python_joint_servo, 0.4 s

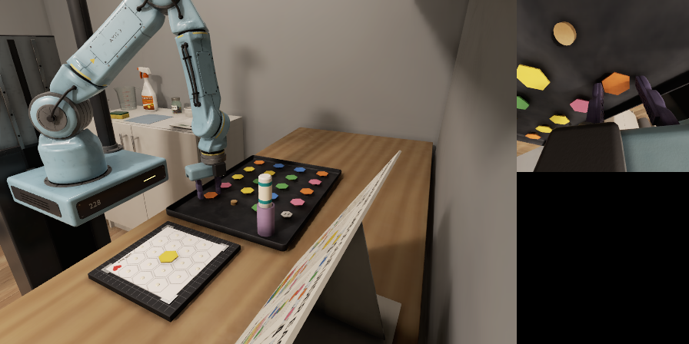R joints -37 42 -12 130 40 13 12, 398 180 803, 0 0 -100, -49 -87 0, 43. Torso joints 518. Base. Camera 883 -437 1184, -45 80 -39, 88 48 -2
arm.servo_j([-0.653, 0.727, -0.203, 2.275, 0.696, 0.229, 0.211])
arm.gripper.move(0.043)
torso.move(0.518)
base.move(0.000, 0.000, 0.000)

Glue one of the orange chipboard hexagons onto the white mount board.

arm.servo_j([-0.651, 0.726, -0.201, 2.277, 0.696, 0.228, 0.210])
arm.gripper.move(0.032)
